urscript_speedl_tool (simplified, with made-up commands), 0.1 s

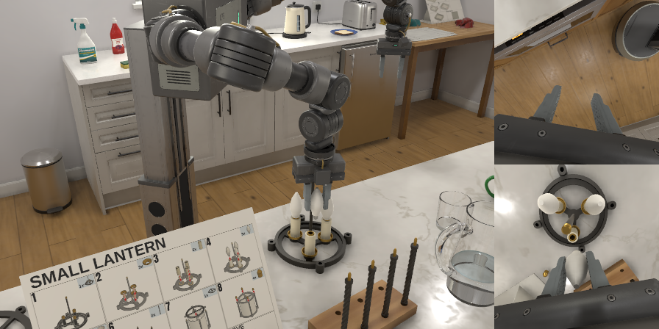R 151 593 926, 0 100 0, 99 0 11, 31. L 498 488 1609, 0 100 0, -99 0 17, 50. Base. Camera 759, -1 46 89, 100 2 0

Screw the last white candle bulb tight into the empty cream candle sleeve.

right: speedl(in_tool([0.029, -0.005, 0.024, 0.00, -0.01, -0.98]), a=5)
right: rq_move(253)
left: speedl(in_tool([0.000, 0.000, 0.000, 0.00, 0.00, 0.00]), a=5)
left: rq_move(140)
set_base([0.000, 0.000, 0.00])
